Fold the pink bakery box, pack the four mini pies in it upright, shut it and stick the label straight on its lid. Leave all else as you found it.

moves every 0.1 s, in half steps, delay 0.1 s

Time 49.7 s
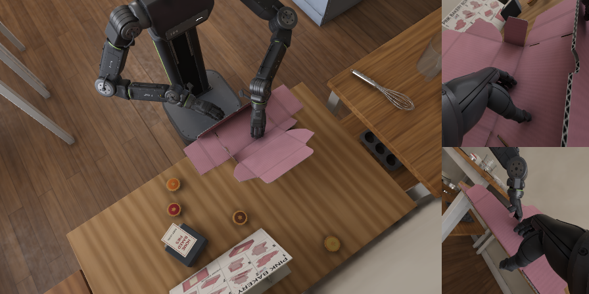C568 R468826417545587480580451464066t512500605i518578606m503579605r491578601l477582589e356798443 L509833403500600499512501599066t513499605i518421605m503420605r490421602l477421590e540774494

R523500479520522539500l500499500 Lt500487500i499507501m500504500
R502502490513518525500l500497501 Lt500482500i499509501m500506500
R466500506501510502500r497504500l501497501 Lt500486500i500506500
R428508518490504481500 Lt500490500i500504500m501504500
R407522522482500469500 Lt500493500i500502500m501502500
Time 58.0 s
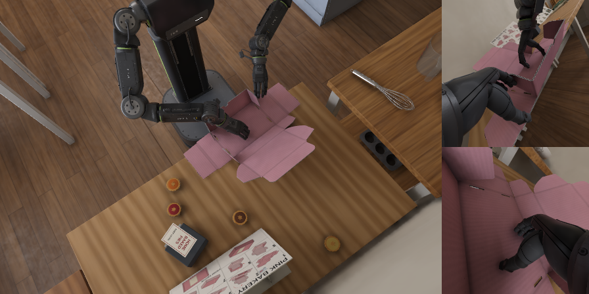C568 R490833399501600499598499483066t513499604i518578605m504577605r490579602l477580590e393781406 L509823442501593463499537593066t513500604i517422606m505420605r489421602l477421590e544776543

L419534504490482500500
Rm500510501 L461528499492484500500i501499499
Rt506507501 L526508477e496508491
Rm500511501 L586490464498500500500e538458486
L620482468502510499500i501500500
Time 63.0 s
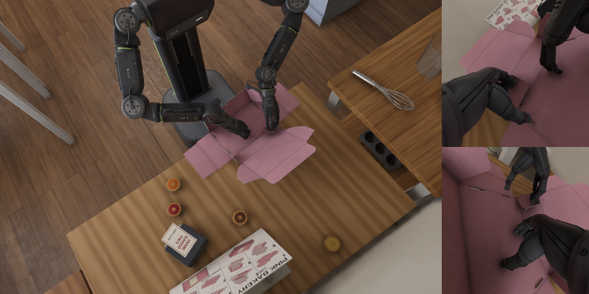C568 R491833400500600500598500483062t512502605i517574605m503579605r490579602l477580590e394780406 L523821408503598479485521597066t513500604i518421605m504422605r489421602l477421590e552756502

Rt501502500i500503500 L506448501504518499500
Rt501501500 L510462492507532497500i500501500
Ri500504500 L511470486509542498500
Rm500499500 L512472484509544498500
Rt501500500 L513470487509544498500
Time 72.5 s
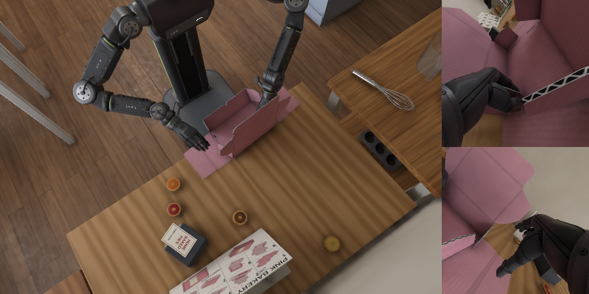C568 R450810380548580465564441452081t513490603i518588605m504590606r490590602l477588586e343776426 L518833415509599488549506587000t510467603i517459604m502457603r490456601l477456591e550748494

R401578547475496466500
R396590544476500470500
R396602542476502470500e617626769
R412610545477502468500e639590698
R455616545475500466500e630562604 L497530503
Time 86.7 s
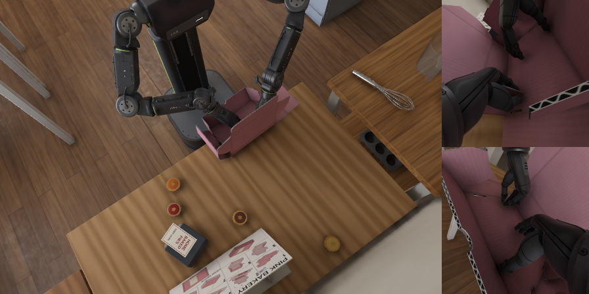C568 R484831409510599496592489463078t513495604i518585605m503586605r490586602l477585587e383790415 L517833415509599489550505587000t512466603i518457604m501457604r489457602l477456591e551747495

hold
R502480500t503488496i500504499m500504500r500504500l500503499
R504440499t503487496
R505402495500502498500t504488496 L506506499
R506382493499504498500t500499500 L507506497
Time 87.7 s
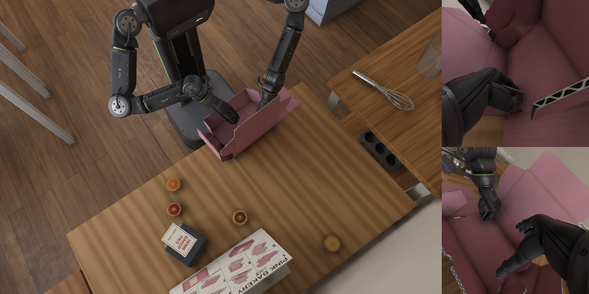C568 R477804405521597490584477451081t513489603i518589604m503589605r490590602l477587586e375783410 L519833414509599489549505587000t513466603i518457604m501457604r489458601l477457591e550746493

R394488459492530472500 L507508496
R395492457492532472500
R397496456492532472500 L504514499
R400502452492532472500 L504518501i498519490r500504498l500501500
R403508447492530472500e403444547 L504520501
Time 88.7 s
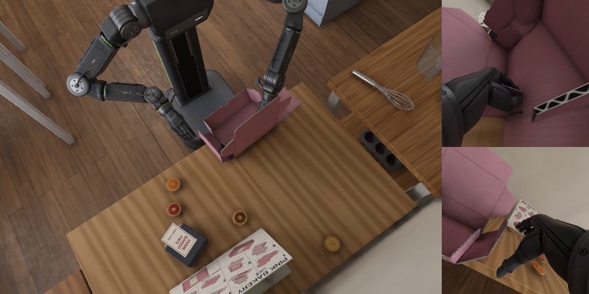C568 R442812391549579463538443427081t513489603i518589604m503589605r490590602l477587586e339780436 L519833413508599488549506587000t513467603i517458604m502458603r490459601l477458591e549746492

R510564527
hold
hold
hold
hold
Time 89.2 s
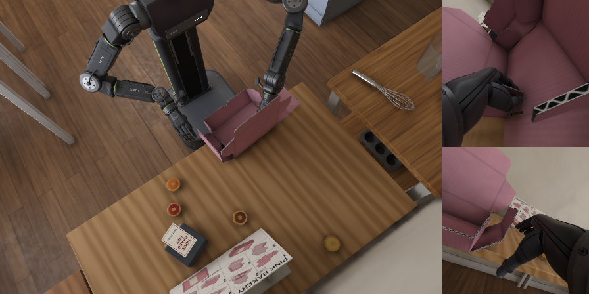C568 R443820394551576459530440426081t513489603i518589604m503589605r490590602l477587586e342789445 L519833413508599488549506587000t513467603i517458604m502458603r490459601l477458591e549746492

R502502499
hold
R503502495500498500500
R505504489498494500500
R514502491499492498500
R530500505497494497500
R541496518496500493500
R539494525494504488500
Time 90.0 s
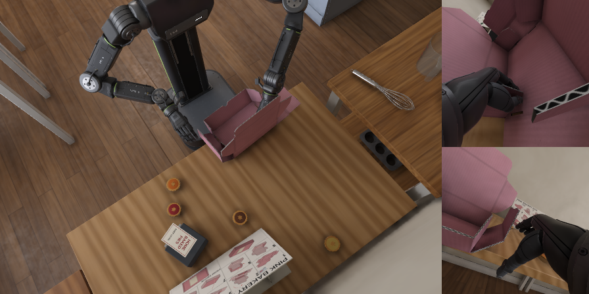C568 R446820394553574459531438428081t513489603i518589604m503589605r490590602l477587586e344791445 L519833413508599488549506587000t513467603i517458604m502458603r490459601l477458591e549746492

R535494527495508487500
R531496526493508484500
R535496525495508485500e534536541
R540496524499508487500
R544492512504504499500
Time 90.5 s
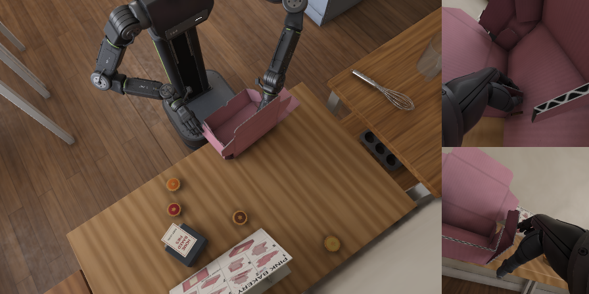C568 R453818400558567453521432429081t513489603i517590604m503589605r490590602l477587586e351799454 L519833413508599488549506587000t513467603i517458604m502458603r490459601l477458591e549746492

R544488498509500514500
R541484483512494527500
R538484476512490536500
R536486478510486535500
R535488481503484530500t501501500i501499500
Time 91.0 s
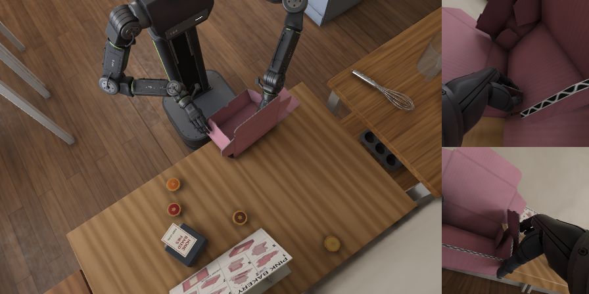C568 R461816399549577459530440426081t512489603i517590604m503589605r490590602l477587586e359800444 L519833413508599488549506587000t513467603i517458604m502458603r490459601l477458591e549746492

R534490485500480525500
R534492485497480522500t501502501
R527494488498482518500
R518496492t502503501
hold
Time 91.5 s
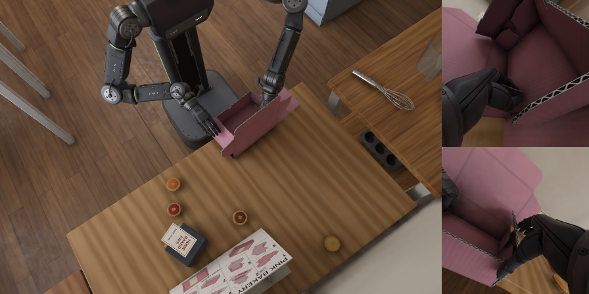C568 R467814396540584464549447431081t512488603i518589604m503589605r490590602l477587586e363797433 L519833413508599488549506587000t513467603i517458604m502458603r490459601l477458591e549746492

R505500497
hold
R503502497t501504501
hold
Rt500504502
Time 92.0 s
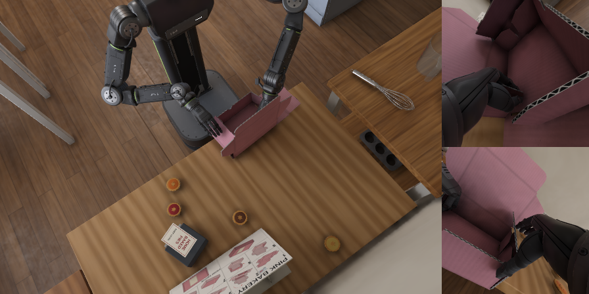C568 R467813396540585465551447432081t513489603i518589604m503589605r490590602l477587586e363797433 L519833413508599488549506587000t513467603i517458604m502458603r490459601l477458591e549746492

Ri500498500
Ri500497501
Ri500496501
Ri500495502
Ri500495501
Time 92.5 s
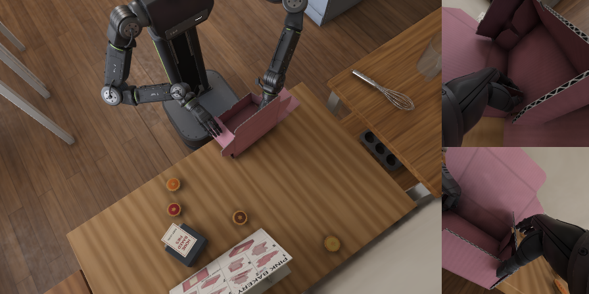C568 R467813396540585465551447432081t513489603i518587604m503589605r490590602l477587586e363797433 L519833413508599488549506587000t513467603i517458604m502458603r490459601l477458591e549746492

Ri500495501
Ri500495501
Ri500495501
Ri500495501
Rt500503501
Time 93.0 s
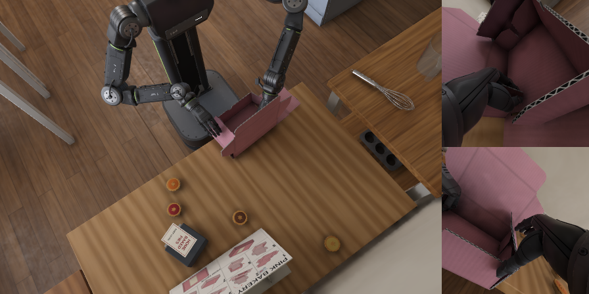C568 R467813396540585465551447432081t513489603i518581606m503589605r490590602l477587586e363797433 L519833413508599488549506587000t513467603i517458604m502458603r490459601l477458591e549746492

hold
hold
R506502499497496503500
R514502503492490506500i500497501
R519502506489484512500
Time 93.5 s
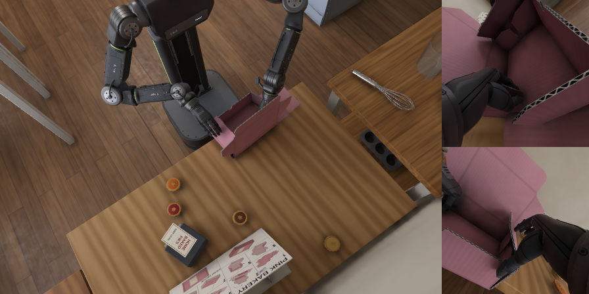C568 R468813396539585464553447433081t513489603i517580606m503589605r490590602l477587586e363797432 L519833413508599488549506587000t513467603i517458604m502458603r490459601l477458591e549746492

R521502509489480514500t500503501i500497501
R521504507496480516500i500499500
R523506505507480516500
R522508501514482520500i500501500
R517510498515486524500t502503501i500502500
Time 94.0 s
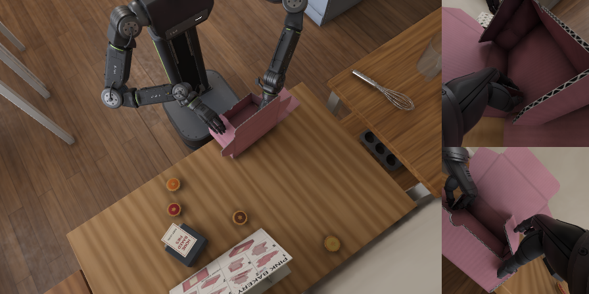C568 R472814398535588468567453442081t511489603i517578607m503589605r490590602l477587586e366794426 L519833413508599488549506587000t513467603i517458604m502458603r490459601l477458591e549746492

R513510495512488527500
R514510493510490529500t502504501i501502499
R512510493508490528500i501502499e532476460
R510510494506488528500i501503499e529476464
R506510493506488528500i501502500
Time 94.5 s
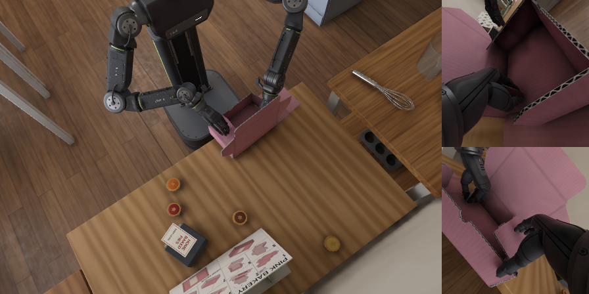C568 R473816398519596477579472446081t514490603i517581606m503589605r490590602l477587586e372789418 L519833413508599488549506587000t513467603i517458604m502458603r490459601l477458591e549746492

R506508493504488528500i501500500
R499508494505482524500i501500500
R491506496507470516500
R480506497508462508500t497503500i500499500
R476506499511458505500
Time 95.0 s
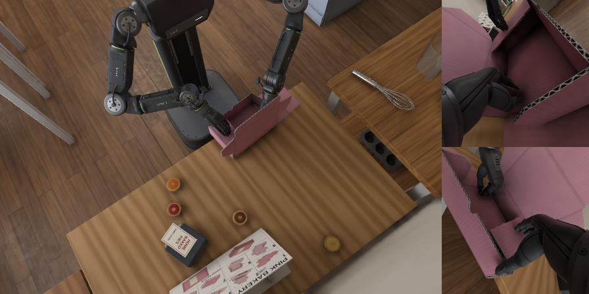C568 R472817398508598482590485459081t515492604i518584605m503589605r490590602l477587586e372784412 L519833413508599488549506587000t513467603i517458604m502458603r490459601l477458591e549746492

R475508500511456505500t497502500i500497501
R478508499511456505500i500496501
R482508496509456504500t499499500i500495501
R491508488508456502500t500497500
R498508481508458502500t500497500
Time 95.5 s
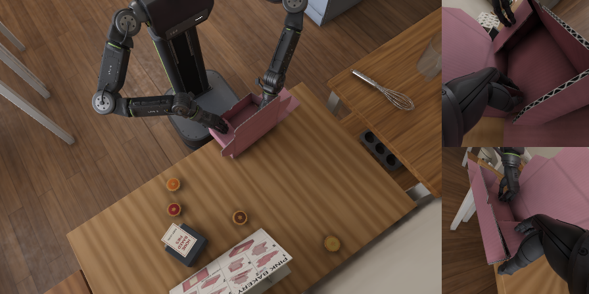C568 R467818398510599491599489489081t512492603i517582606m503590605r490590602l477587586e366775408 L519833413508599488549506587000t513467603i517458604m502458603r490459601l477458591e549746492

R501508476508458502500i500495501
R503508476508458502500t501499500
R505508477508458502500i500494501
R507510477506460501500
R508510475506460501500
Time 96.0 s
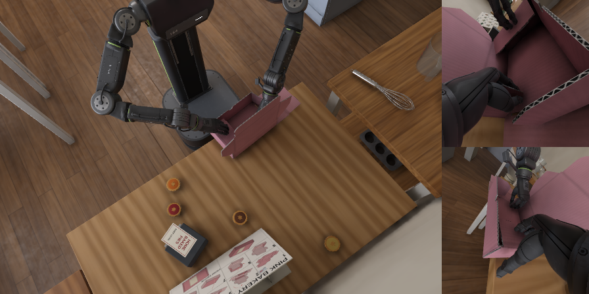C568 R468819394511599500597489520081t513489603i518581606m503590605r490590602l477587586e370771404 L519833413508599488549506587000t513467603i517458604m502458603r490459601l477458591e549746492

R510510476504460501500i499494501
R510510476504460501500
R512512476502460500500i499494501
R514512476502460500500
R516512477500460500500i498494501
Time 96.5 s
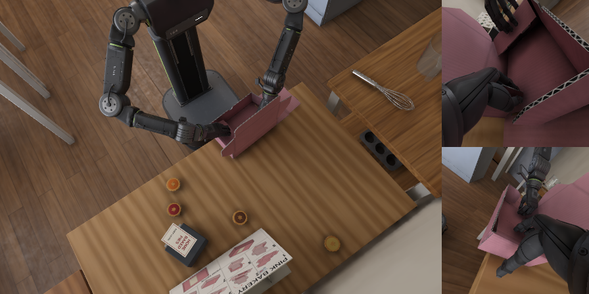C568 R469820390511599506587488547081t513489603i519580606m503590605r490590602l477587586e379773402 L519833413508599488549506587000t513467603i517458604m502458603r490459601l477458591e549746492

R516514477500462500500i498495501
R512512482500470500500
Ri498496501
R504506493i498497500
hold
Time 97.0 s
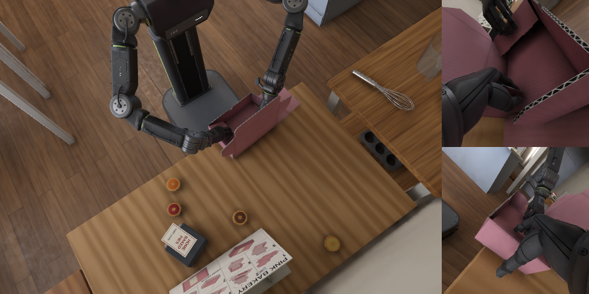C568 R471821387511599508576486563081t513489603i517579607m503590605r490590602l477587586e387773402 L519833413508599488549506587000t513467603i517458604m502458603r490459601l477458591e549746492

Ri499498500
hold
R500504498500500502500 L502502499500500500500
hold
hold
R500502502
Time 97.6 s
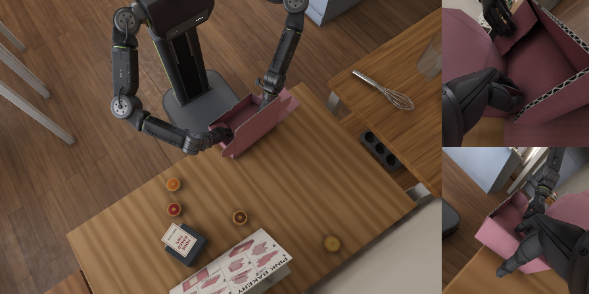C568 R472822387510599508576487563081t513489603i517580606m503590605r490590602l477587586e387773401 L519833412508599488549507587000t513466603i518457605m502458604r490458601l477458591e550746493

hold
L498498501500500500500
Ri500498500
hold
Ri501498501
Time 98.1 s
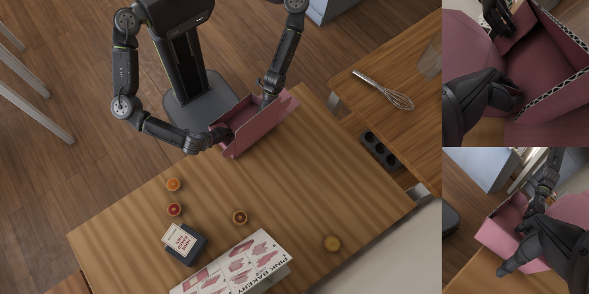C568 R472822387510599508576487563081t513489603i516580606m503590605r490590602l477587586e387773401 L519832412508599488550507587000t513466602i518456605m502457604r490458601l477458591e550746493

hold
R494510501498500508500i501500500m500499500r500495500l500498501 Lt502481492i499512495m502505498r500501499
R487524501497498520500t500508502i501498500m500497500r500491500l500495503 Lt500501500i500501500m500501500r500501500
R482538500497498530500e531484489 L501508502i500499500m500499500r500499500l500499500
R480544499498498536500e538476486 L503524505502498499500t500501499i500499499m499498499r500498500l500498500
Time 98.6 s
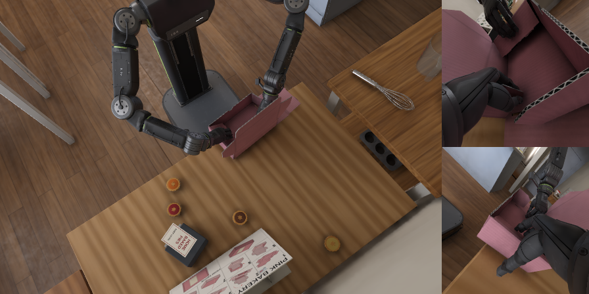C568 R470825387502600508577494564077t513495605i517582606m503587605r490582602l477582589e389772401 L519832412508599488549507587000t513468603i518455605m502457604r490458601l477458591e550746493

R482536498499498533500t500499500i501503500m500498500r500504500l500503499e536476488 L505532505t500501499i500498499r500497500l500497500
R488522497i500504499 L504532507t500501500i500497500m499497500r500497500l500496500
Ri500504499r500504500 Lt500509501i500489501m499490501r499489501l499490500
R500506498499500504500 Lt500512502i500486501m500490501r500490501l499487500
Ri500501500 Lt500515503i500485502m502491501l500490500
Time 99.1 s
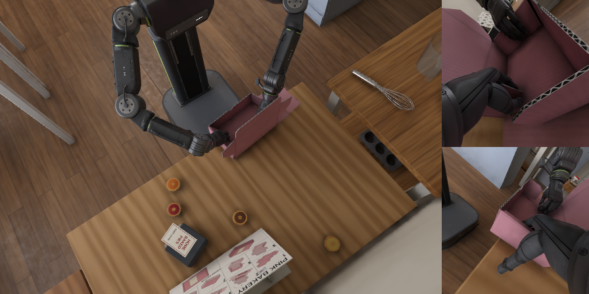C568 R467829386488599508576504565080t513494605i518586605m503586605r490587602l477584588e394769399 L519833413508599488549507587006t512468601i517452602m501448604r489448602l476448591e549747492

Rm500498501r500499500 Lt501518504i500484503r500495500l500494500
Rt501504500i500501500m500500501r500494500l500495502 Lt501521505i501483504r500497500
Rt502516500i500502499r500484501l497493503 Lt501523505i501482504m501498501l500498500
Rt503528501i501495501m500501500r500501500l496491504 Lt501526505i501481504m501497501
Rt504537498i501481504m500490500r500505500l500504498 L503528503502500499500t501519505i501486504m501498501
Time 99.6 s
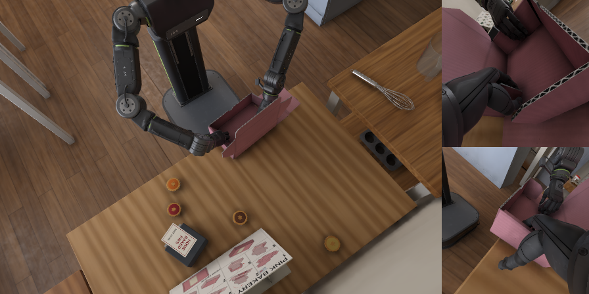C568 R468829387487599507576505565064t515508606i518584606m503587606r490580602l476576591e394769399 L519833413508599488549507587010t513469601i517448603m503444605r490443602l477441591e549747492

Rt504538491i502481503m500482500r500504500l501505498 Lt500508504i500493503m500500501
Rt505535487i502481502m499485502r500488500l499501499 Lt501500501i500498501m500503499r500504500l500505500
Ri502481501m498490503r499482501l496491503 Lt501494499i500501500m500504498
Rt503521488i502481501m497492503r497485502l497483504 Lt501497500m500503499
Rt503530478m497491503r497488502l498483503 L503528503i500501501r500502500
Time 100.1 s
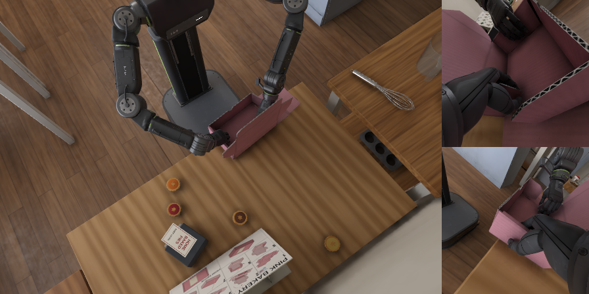C568 R468829387488599507576505565022t519541601i521574608m502576609r488574603l473571593e394769399 L519833413508599488549507587008t513467601i517447603m504446604r490447602l477446591e549747492

Rt503531476i500481500m498488501r496487501l500483501 Lt501500501
Ri500484500r497484500l500483500 Lt501501501i500500501r500501500l500501500
Rr499483498l501483500 Lt501504502i500499502
Ri500495500m499496501r503485497l503484498 Lt501505503i500498502m500499501r500501500
Rr505485496 Lt500506503i500497502
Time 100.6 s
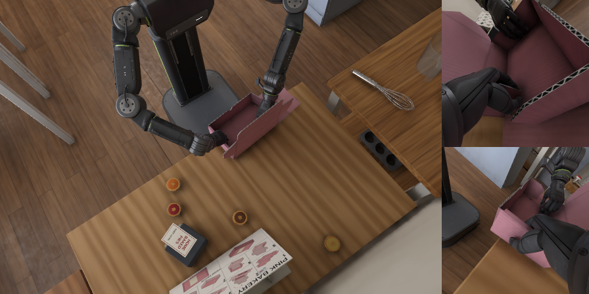C568 R467829387487599506575506566006t518545600i522563609m500564610r484561605l471559594e394769399 L519833413508599488549507587008t512468601i517448603m503446604r490448602l477447591e549747492

Ll500501500
R500504498t502518488i500496500m500498500r502492498l501492499 Lt500507502r500501500
R500508498m500496500
R500514498m500494500e499496498
R500518498m499493500e499494498
R500522498i499497500e500496498 Lt501509503m500498500r500493500l500494500
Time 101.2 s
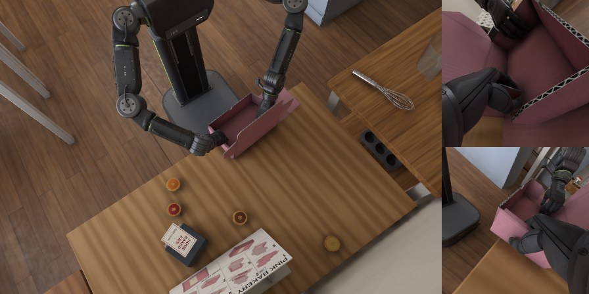C568 R467829387487599507575505566005t519544600i522563609m498562611r485560604l472558594e395768399 L519833413508599488549507587009t512468601i517448603m503445605r490449602l477448591e549747492

R500526498t500512493m500493499r501495499l499495500 Li501496502
R499528498
hold
R499522496
Rm501496500
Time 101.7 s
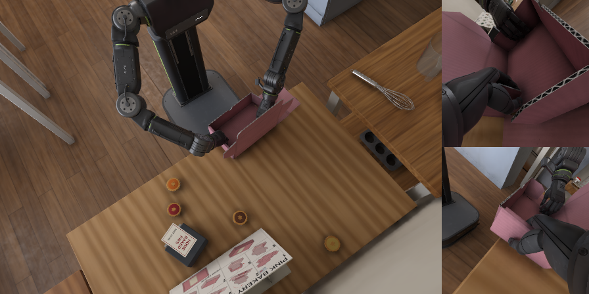C568 R468830387489599507575504566005t519543600i522562609m497560611r485559604l471558594e395768399 L519833413508599488549507587010t512468601i517448604m503443605r490443602l477442591e549747492

Rt500508496i500497500l499497500
Rr501495499
hold
Rr501495499
Rm500498500 L503504497500500500500
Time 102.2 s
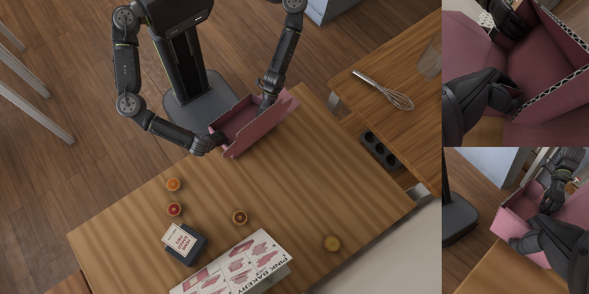C568 R468830387489599507575504566006t519542601i522561609m498560612r486559604l471558595e395768399 L519833413508599487549507587010t512468601i517448604m503443605r490443602l477442591e549747492

hold
hold
Lt500506502m500502500r500507500l500506500
hold
L500502498i500498500
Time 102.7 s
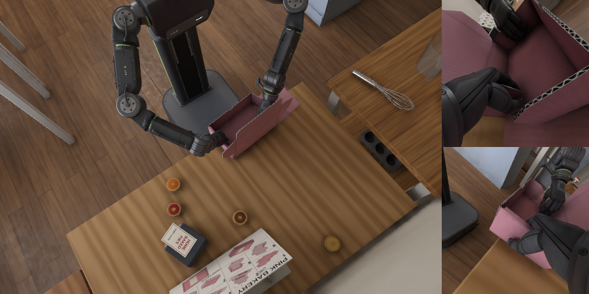C568 R468830387489599507575504566006t520542601i522560609m498559611r486558604l471557595e394768399 L519833412508599487549507587013t513470603i518445605m503445605r490447602l477446591e550747493

hold
L500502498t499507502i500499500m500498500r500496500l500497500
Lr500494500l500494500
hold
L500502498
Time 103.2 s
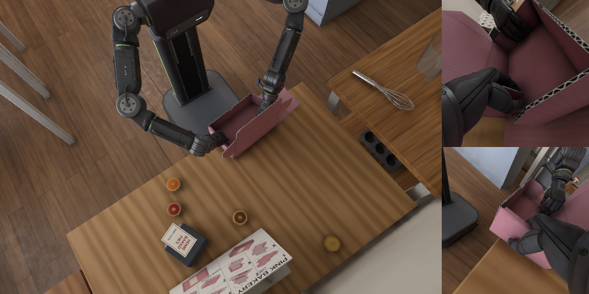C568 R468830387489599507575504566006t520542601i522560609m498559611r486558604l471557595e394768399 L519832412508599487549507587017t513473604i518444605m503443605r490444602l477443591e550747493

hold
hold
hold
R497516497t500506497i500499500m500499500r500497500l499498500 Lt500503500i500499500m500499500r500499500l500499500
R497510495t500501499r500499500l500499500 Lt500512502i500491502m500491501r500490502l499492501
R497504495t500499500i500501500m500501500r500501500l500501500 Lt500524502i500479502m500480502r500480502l499483499
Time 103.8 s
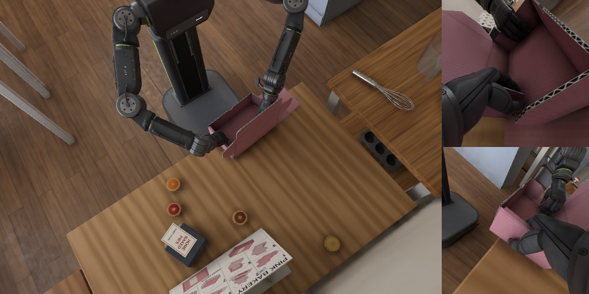C568 R468830387488599507575504566006t520541601i522561609m498559611r486559604l471558595e394768399 L519832412508599487549507587022t513476604i518441606m503441605r490441602l477439592e550747492

R495498497t500499500i500502500m500502500r500502500l500502500 Lt500530500i500474499m500476500r500475500l498477496
Rt500498500i500503499m500503499r500502499l501501499 Lt500530498i500481498m500481499r500482499l500482496
R498494500t500497500i500504499m500503499r500502499l501503499 L501502504t501526495r500489498l500490497
R503472503t498490502i499507498m502504497r501504499l504505498 L503476507502500499500t502518495r500496499l500495498
R509448506500502498500t496482503i498508496m503505497r502508499l504508498 L502440509t502510497l499497498
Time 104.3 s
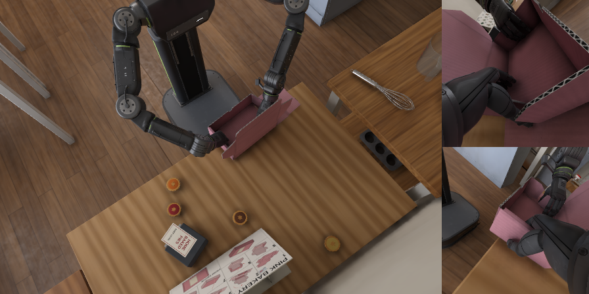C568 R468829386487599507576505565014t520537601i522564609m499563610r486562603l473562593e394767398 L519831412508599488549506587081t513511603i518415605m503416606r489415602l477416588e550746493

R510430509501506486500t495476503i497507496m503506497r502511499l504507498 L500400510t500499501m500499500
R506426510502510474500t495475502i497507498m503508497r502513499l501510499 L501386513498498500500t499494503l500499500
R504426507502512464500t497481501r502510499l501507500 L512414536487492503500t499492503
R508430510502514464500t498490500r502505500l501503500 L524456563476486507500
R535450525502512472500t499498500r501499500l501501500e479498501 L536492586465482508500
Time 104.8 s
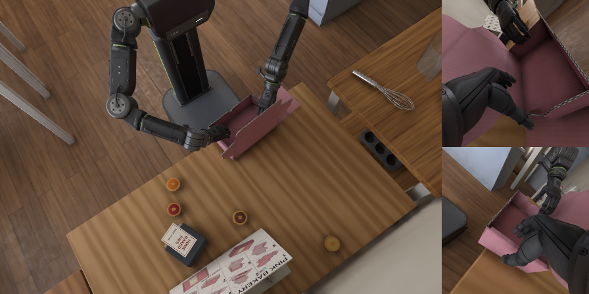C568 R470814387505600508580491560054t514506605i518573605m503572605r489578602l477574592e384765398 L521813417508598483546511588081t513508604i518415605m503415606r489415602l477415587e555737505

R566472542502510484500r500497500 L544504594459478507500
R588492553502508492500i500499500m500499500r500496500 L548508595457478507500
R590504554501508496500r500496500 L547508591459476507500
R570522545501508496500 L536510582464480506500
R546538531501508496500r500499500l500501500 L524510573470484505500
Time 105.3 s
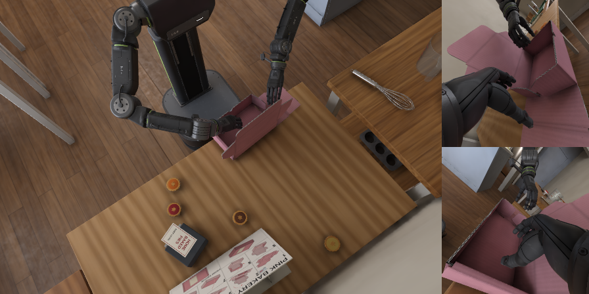C568 R487812396513599508583485554052t513507605i518572605m503572605r489573602l477575592e392766398 L531814434507590457530539587080t512507604i518415605m503415606r489415602l477415587e554755539

R528552523 L518512566472486504500
R519558515500506498500 L507516559475488502500
R513562513500506498500e517526514 L500522555477488503500
R510562510500506498500 L491526555477486503500
R504560507500506498500 L488532559474484504500
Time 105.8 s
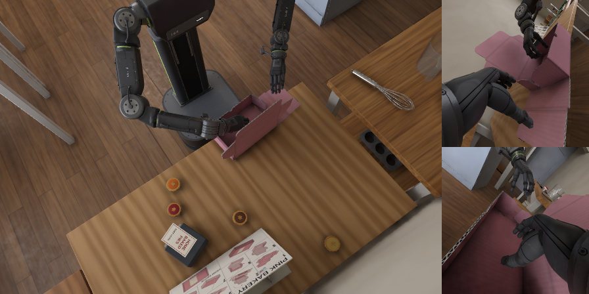C568 R492824400514599509585483550052t513507605i518572605m503572605r489573602l477575592e396772401 L532816445509581442521556580080t512507604i518415605m503415606r489415602l477415587e542769559

R501550504 L479542571470480505500
R499542504 L473552582466478506500
R498534501 L467560591464474506500
R498530501 L463566588462474506500e225600510
R496526501t499500500 L460576577462474506500e251576469
